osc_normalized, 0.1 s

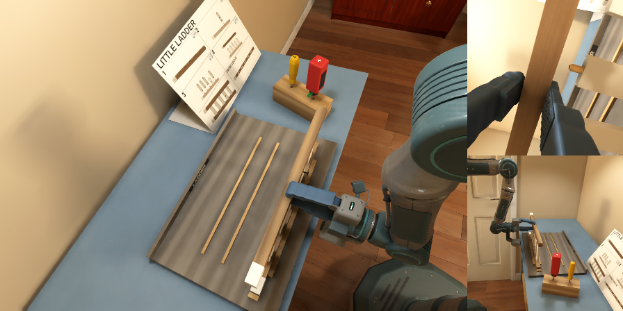R 579 190 183, 96 27 -2, -1 -1 -100, 25. Base. Camera 450 423 800, 41 -32 -85, -75 -66 -11

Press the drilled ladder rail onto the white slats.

[0.000, -0.003, -0.003, 0.000, 0.000, 0.000, 0.69, 0.000, 0.000, 0.000]
